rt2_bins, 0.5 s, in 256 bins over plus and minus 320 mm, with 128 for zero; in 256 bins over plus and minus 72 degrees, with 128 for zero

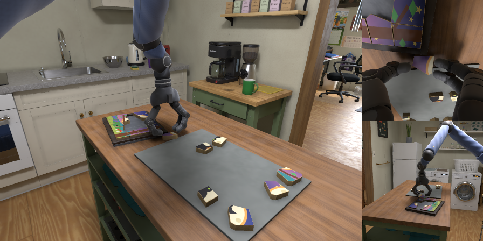R 715 26 29, -1 -16 -99, 98 -18 2, 50, tips 0 -37 160, 15 35 162, -15 36 162. Base. Camera 259 -583 403, 60 70 -39, 76 -65 0

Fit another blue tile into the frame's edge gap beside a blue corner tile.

0 128 127 125 128 128 128 171 128 128 128 128 128 128 128 128 128 128 128 128
